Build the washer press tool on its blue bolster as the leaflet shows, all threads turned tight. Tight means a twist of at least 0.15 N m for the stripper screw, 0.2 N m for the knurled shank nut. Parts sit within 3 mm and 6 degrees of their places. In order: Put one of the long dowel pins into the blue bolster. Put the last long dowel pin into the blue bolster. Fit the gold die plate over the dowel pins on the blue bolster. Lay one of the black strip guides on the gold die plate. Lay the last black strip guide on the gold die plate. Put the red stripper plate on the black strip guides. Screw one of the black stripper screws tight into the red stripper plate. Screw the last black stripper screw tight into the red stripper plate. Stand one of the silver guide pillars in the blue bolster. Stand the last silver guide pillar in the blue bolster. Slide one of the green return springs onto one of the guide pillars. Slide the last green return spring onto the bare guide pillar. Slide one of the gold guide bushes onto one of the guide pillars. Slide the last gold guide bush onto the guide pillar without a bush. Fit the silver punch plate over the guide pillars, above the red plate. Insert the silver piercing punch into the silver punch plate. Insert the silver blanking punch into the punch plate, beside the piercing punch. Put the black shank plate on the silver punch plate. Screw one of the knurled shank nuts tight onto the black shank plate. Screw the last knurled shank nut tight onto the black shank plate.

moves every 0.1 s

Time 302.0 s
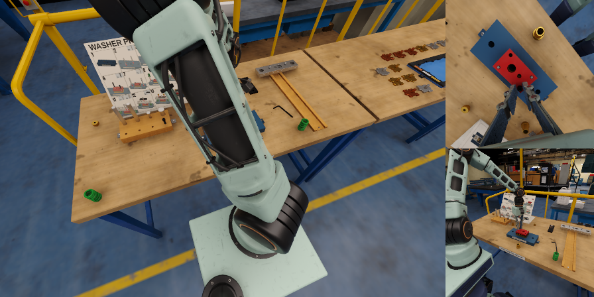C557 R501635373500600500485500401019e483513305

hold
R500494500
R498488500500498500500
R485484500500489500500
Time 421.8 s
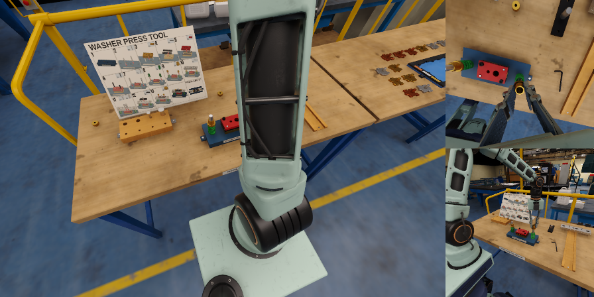C557 R533619380501600498564501577022e509505309

R500506500e495503504
R500505500
R499505500
R500505500
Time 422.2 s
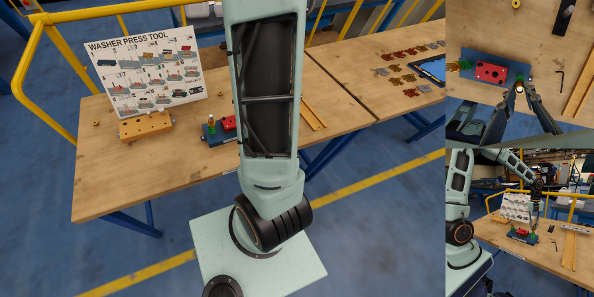C557 R533622380501600498564501577022e508506310

R500505500
R500505500
R500505500
R500506500
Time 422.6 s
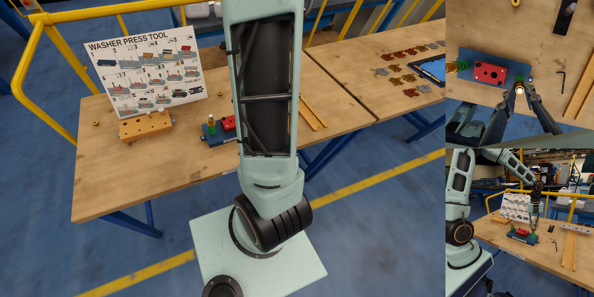C557 R533624380500600498564501577022e508507311

R500506500
R500506500
R500505500
R500505500
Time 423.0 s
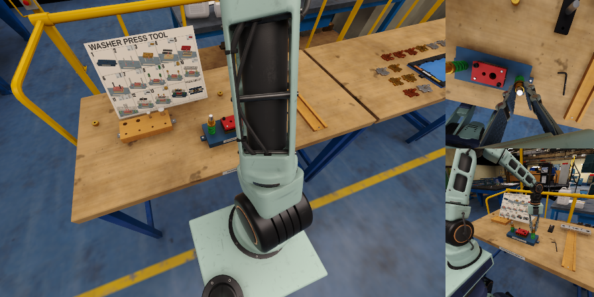C557 R533626380501600498564501577022e508508312

R500505500
R500505500
R500505500
R500504500
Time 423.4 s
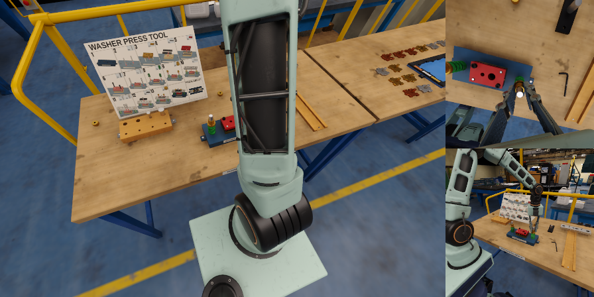C557 R533628380501600498564501577022e507508314

hold
hold
R500502500499500500513
R500500500
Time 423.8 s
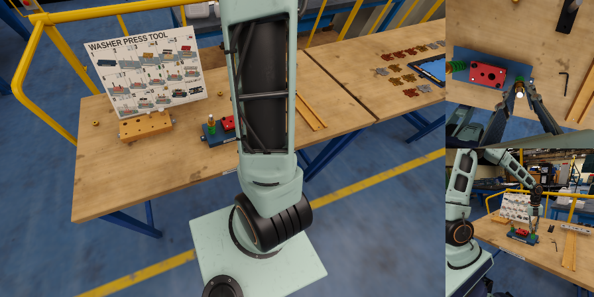C557 R533629380501600498564501577029e507508314

hold
hold
hold
hold
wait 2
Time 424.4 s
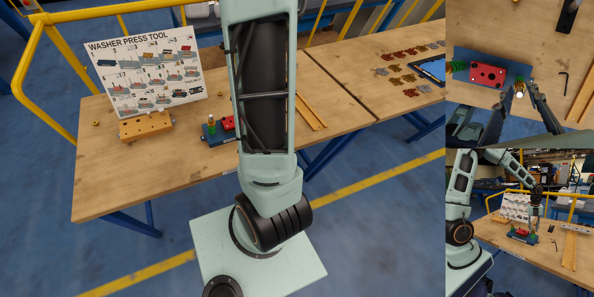C557 R533628380501600498564501577036e507509314

R500494500
R500485500500501500500
R501472502500506500500
R502462507501513500540
